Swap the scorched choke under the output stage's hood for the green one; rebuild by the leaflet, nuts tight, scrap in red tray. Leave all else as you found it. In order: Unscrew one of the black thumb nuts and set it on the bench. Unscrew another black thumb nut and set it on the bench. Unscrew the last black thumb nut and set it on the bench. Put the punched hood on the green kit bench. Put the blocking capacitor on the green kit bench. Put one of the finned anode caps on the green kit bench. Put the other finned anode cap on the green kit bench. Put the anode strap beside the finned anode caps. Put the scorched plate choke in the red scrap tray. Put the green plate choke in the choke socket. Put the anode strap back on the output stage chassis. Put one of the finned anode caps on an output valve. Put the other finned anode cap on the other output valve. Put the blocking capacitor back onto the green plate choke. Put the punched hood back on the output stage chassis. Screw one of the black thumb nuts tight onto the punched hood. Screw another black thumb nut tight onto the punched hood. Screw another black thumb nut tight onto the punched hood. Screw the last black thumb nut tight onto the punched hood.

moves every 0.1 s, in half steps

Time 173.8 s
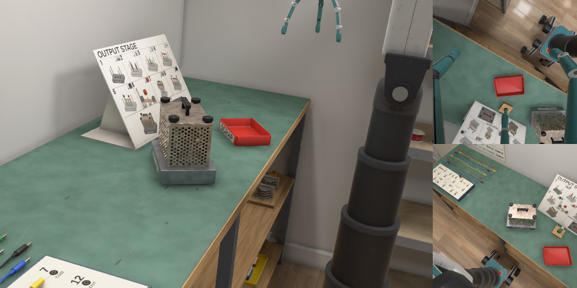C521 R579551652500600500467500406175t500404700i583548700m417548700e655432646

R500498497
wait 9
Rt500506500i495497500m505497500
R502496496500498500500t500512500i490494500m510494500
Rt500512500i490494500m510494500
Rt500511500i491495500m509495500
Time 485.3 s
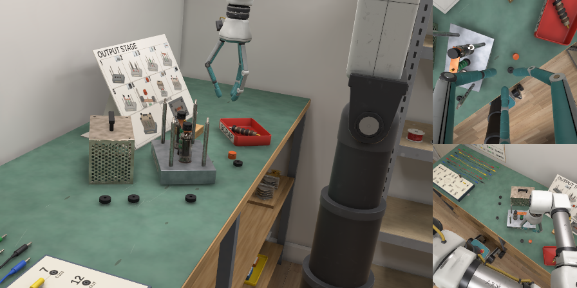C521 R516589584499600500600501505036t500476699i521512699m479512700e599494607

R539606543502476499500
R518624519500482500500
R507630505500486500500
R503618497500490500500
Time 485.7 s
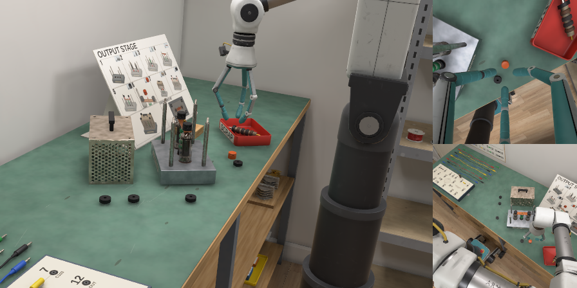C521 R521609590500600500598500518036t500476699i521512699m479512700e600498606

R502596496501492502500
R503566497e480526498
hold
R500510497
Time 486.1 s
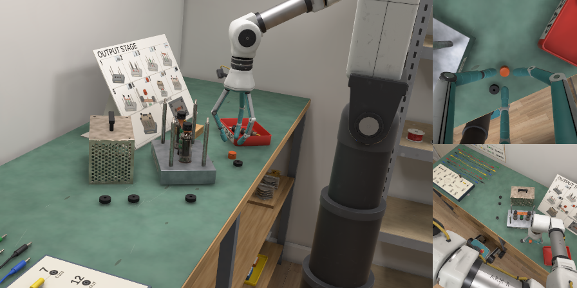C521 R521622590500600500598500521036t500476699i521512699m479512700e596503606

hold
hold
hold
R502512496500496500500
R501526494500492500500
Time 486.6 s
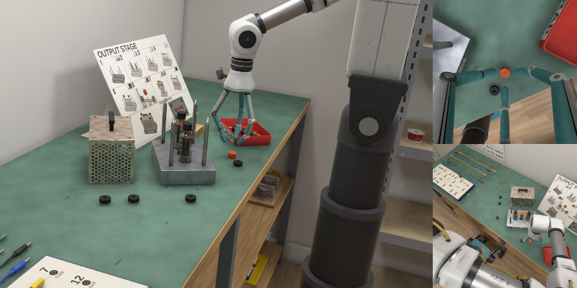C521 R521623590499600500598500521036t500476699i521512699m479512700e596504606

R499540493
R499542496500494500500
R500542497
R502536496t500502500i498499500m503498500
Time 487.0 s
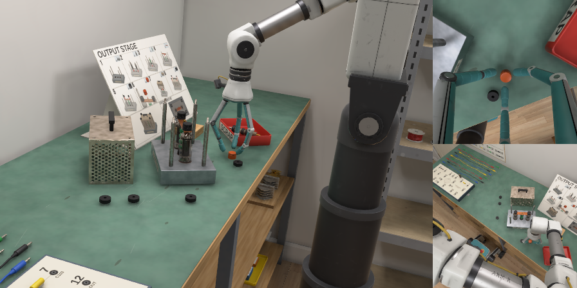C521 R521630590500600500597500525036t500476699i521512699m479512700e593508606

R500524497502502499500t500508500i493496500m508496500
Rt500511500i490494500m511494500
R500502497500504500500t500503500i499499500m502499499
R502498499501504502500t500503499i495497498m506496498
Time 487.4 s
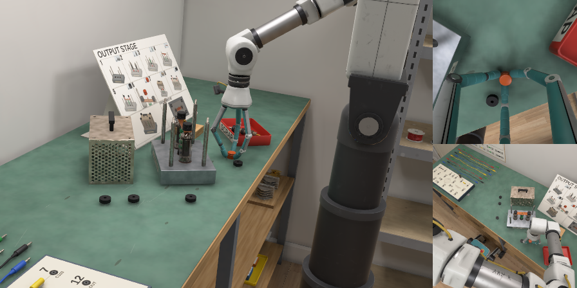C521 R521633590500600500597499524021t500484700i515509700m486508700e592510605

R503498497501506502500t500507497i489494495m512493495
Rt500512495i483490493m518490493
Rt500511496i484491494
hold
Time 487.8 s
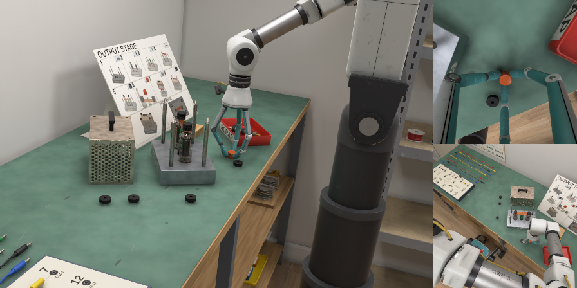C521 R521634590500600501598500522018t500485698i514508698m487507699e592510605

Rm516492494
hold
hold
R500474497
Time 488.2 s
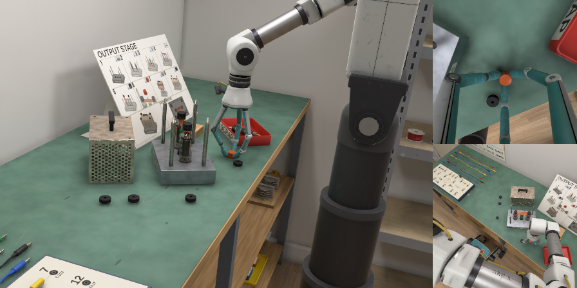C521 R521634590500600501598500522018t500485698i514508698m487507699e592510605

R500450497
R500416497
R500394497
R502380499499500498500
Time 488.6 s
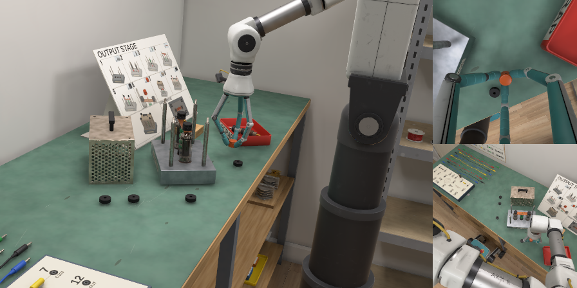C521 R521622590500600501598500522018t500485698i514508698m487507699e596504606

R500374497
R499374496
R497374493
R482382481
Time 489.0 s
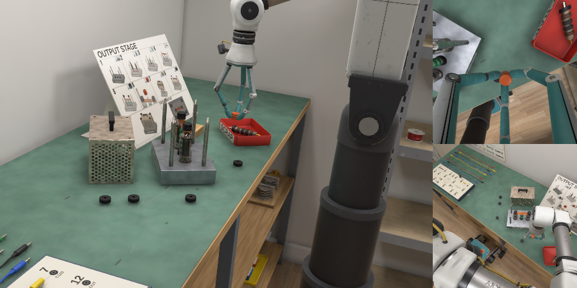C521 R521602590500600500598500522018t500485698i514508698m487507699e601495607

R461394467
R433424446
R414452431
R403478421e398558500
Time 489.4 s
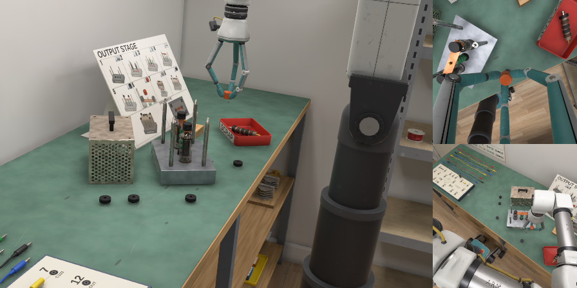C521 R511587583500600500598500522018t500485698i514508698m487507699e595498607

R396490419
R400496421
R404496423
R423498436
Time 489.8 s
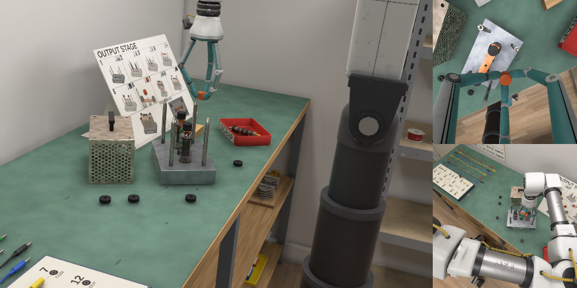C521 R494586570501600500598499522018t500485698i514508698m487507699e574508606

R441498450
R466498471
hold
R498496494
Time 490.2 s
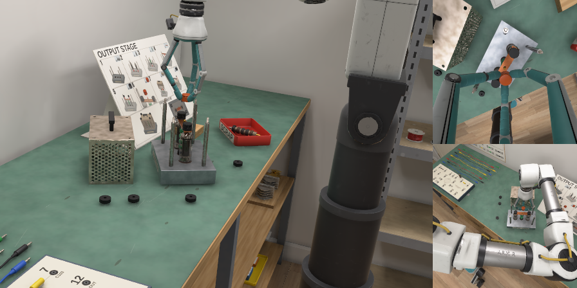C521 R486587564501600500598499522018t500485698i514508698m487507699e565511603

hold
hold
R502518496t500509498i483492494m517492493
R502538496501500502500
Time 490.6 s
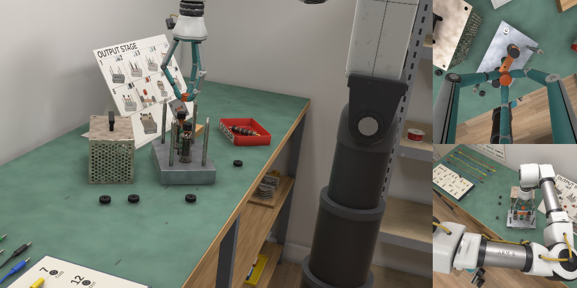C521 R486587564500600500598500522018t500485698i514508698m487507699e565512603

R502556496
R503558497
R502550496
R503540497
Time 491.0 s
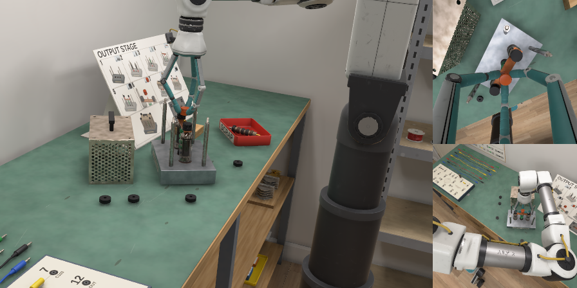C521 R486597564500600500598500522018t500485698i514508698m487507699e565515602

R500530497
R502524496
hold
R500506497
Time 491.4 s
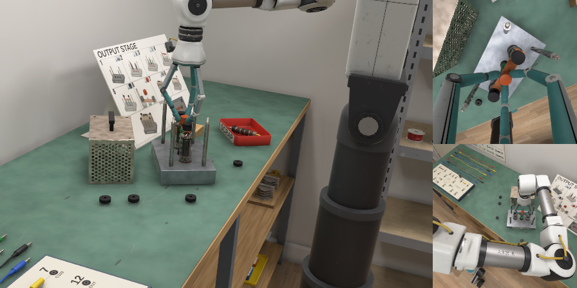C521 R486601564500600500598500522018t500485698i514508698m487507699e565517602

hold
hold
hold
Rt500507498i488494496m513495496
R500496497500498500500t500502500i496498499m504498499
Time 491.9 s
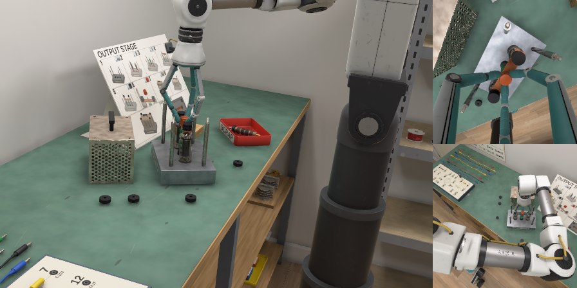C521 R486602564500600500598500522018t500485698i514508698m487507699e565517602

Rt500499500i501500500m499500500
R502496499500496500500t500499500i501501500m499500500
R503498497500496500500t500498500i501501500m499501500
R503494497500496500500t500498500i502501500m498501500
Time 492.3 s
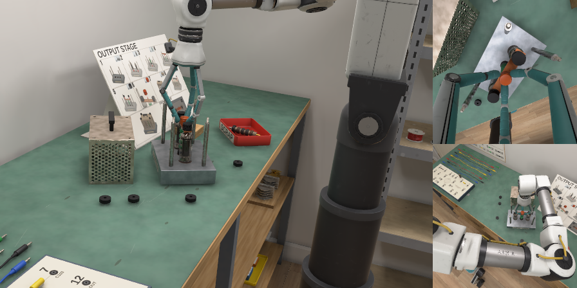C521 R486602564500600500597500523022t500483699i516509699m485508699e565517602

R502476496t500495500i504502500m495503500
R500452497500500500500t500495500i505503500m495503500
R499422496500504500500t500495500i503502500m496503500
R493404495500506500500i502502500m497502500
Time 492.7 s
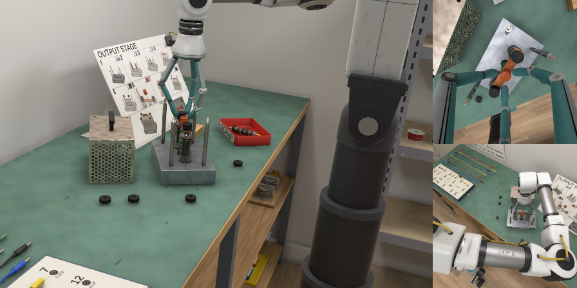C521 R486595564500600500597500524033t500477699i521512699m480511699e566515602

R466412489t500495500i503502500m496503500
R432434480m497502500
R401462472
R384482468
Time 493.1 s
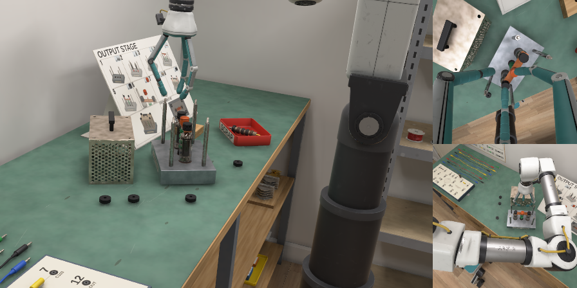C521 R477583562500600500598500522041t500473699i523513699m477514699e556513601

R378492467
R380496466
R383496466
R390500468
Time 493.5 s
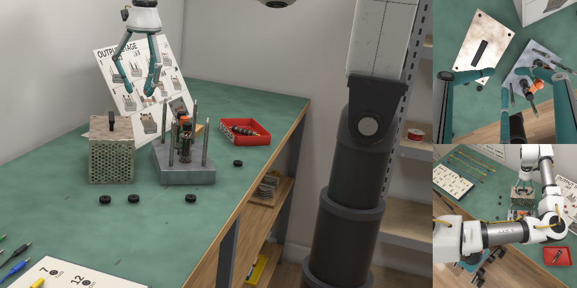C521 R456583557501600500598499522042t500472699i523514699m477514699e537515592

R412510473
R438524481
R468536490
R488540494
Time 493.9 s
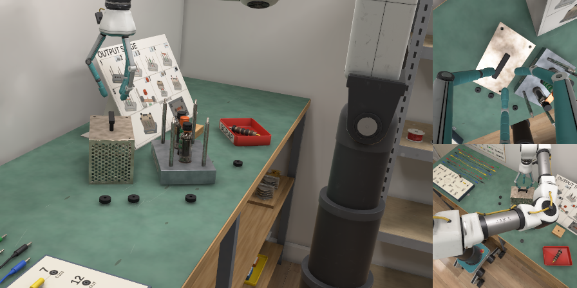C521 R443586554501600500598499522042t500472699i523514699m477514699e527516584

R497528497
R502514499
hold
hold
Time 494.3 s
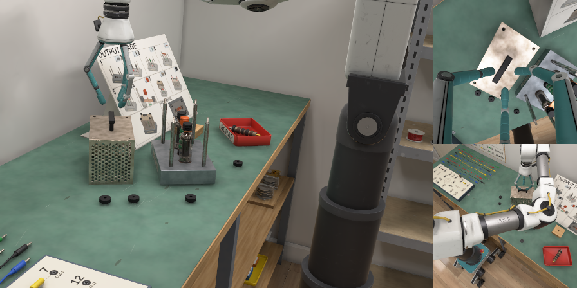C521 R443590554500600500598500522042t500472699i523514699m477514699e527518584

hold
R499508496500506500500
R498520494500512500500
R499534493500512500500
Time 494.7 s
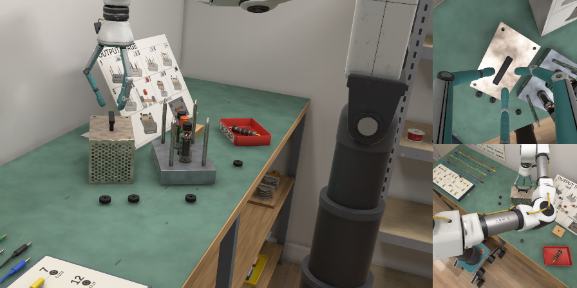C521 R442592553500600500598500518042t500472699i523514699m477514699e527518583

R501540494
R502542496500504500500
R502538496t500501500i499499500m502499500
R500526497501500502500t500504500i497498500m504498500
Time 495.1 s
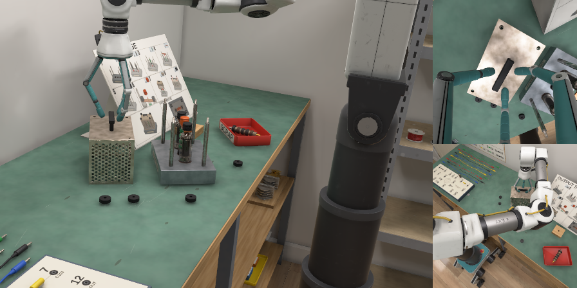C521 R442600553500600500599500515041t500473699i523513699m477513699e527521582

R500512497501498502500
R500502497501496502500t500504500i497498500m504498500
R503498497500496500500t500504500i497498500m504498500
R503498497500496500500i497498500m504498500
